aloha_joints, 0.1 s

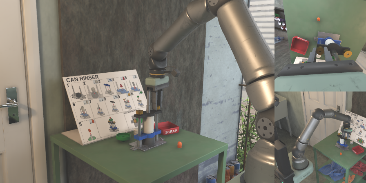R joints 18 30 7 93 -4 57 -23, 569 -124 155, 0 0 -100, -22 98 0, 25. Torso joints 532. Camera -201 701 450, 72 -67 -20, -68 -73 1
[0.317, 0.524, 0.119, 1.628, -0.070, 0.997, -0.400, 0.23, 0.532]

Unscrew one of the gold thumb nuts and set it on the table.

[0.394, 0.529, 0.222, 1.622, -0.132, 1.008, -0.824, 0.00, 0.533]
